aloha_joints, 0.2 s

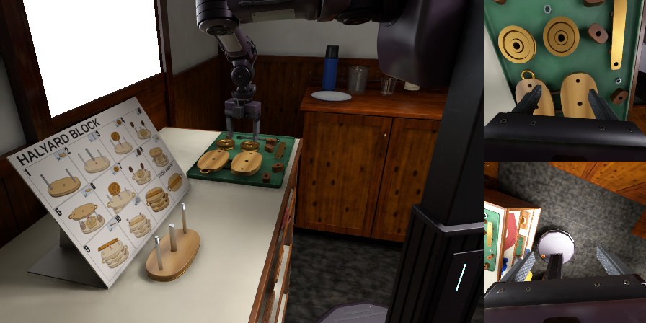R joints 137 34 -123 108 -76 35 157, 457 -165 1242, 0 0 -100, 0 -100 0, 110. L joints 72 77 -97 100 -66 -8 74, 397 413 948, 0 0 -100, -60 -80 0, 82. Torso joints 877. Base. Camera -689 613 1371, 89 -16 -42, -18 -98 0
[1.257, 1.347, -1.694, 1.744, -1.151, -0.141, 1.299, 0.75, 2.397, 0.602, -2.140, 1.883, -1.323, 0.608, 2.735, 1.00, 0.877, 0.000, 0.000, 0.000]

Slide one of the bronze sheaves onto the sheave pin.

[1.305, 1.178, -1.730, 1.606, -1.163, -0.115, 1.313, 0.75, 2.395, 0.603, -2.140, 1.886, -1.321, 0.606, 2.738, 1.00, 0.879, 0.000, 0.000, 0.000]
